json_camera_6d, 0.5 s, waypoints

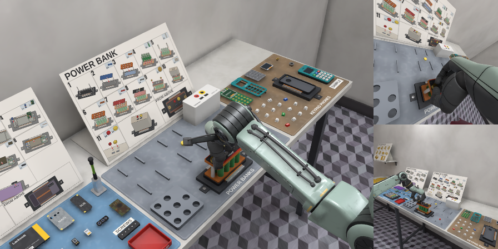R 77 96 1070, 2 77 64, -6 -63 77, 1, tips 21 42 128, 24 70 130, 8 52 86, -13 48 76. Base. Camera 1665, -3 -77 -64
{"arm": {"position": [0.077, 0.096, 1.070], "rotation": [-0.998, 0.056, -0.031, -0.060, -0.633, 0.772], "gripper": 0.001, "thumb": [0.021, 0.042, 0.128], "index": [0.024, 0.070, 0.130], "middle": [0.008, 0.052, 0.086], "ring": [-0.013, 0.048, 0.076]}, "base": [0.000, 0.000, 0.000]}

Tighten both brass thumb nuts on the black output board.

{"arm": {"position": [0.076, 0.098, 1.070], "rotation": [-0.939, -0.199, 0.281, 0.343, -0.601, 0.722], "gripper": 0.000, "thumb": [0.023, 0.047, 0.127], "index": [0.025, 0.067, 0.129], "middle": [0.008, 0.052, 0.085], "ring": [-0.013, 0.049, 0.076]}, "base": [0.000, 0.000, 0.000]}
